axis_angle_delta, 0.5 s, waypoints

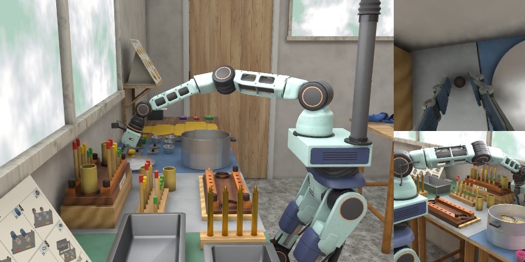R 800 -157 33, 43 7 -90, 15 -99 -1, 39. Base. Camera 490 1442 541, -2 -98 -21, -100 2 0

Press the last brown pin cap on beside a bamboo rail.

position: 0.0 0.0 0.0; rotation: -0.79 0.43 -0.44 0.1; gripper: 1.4
base: 0.0 0.0 0.0
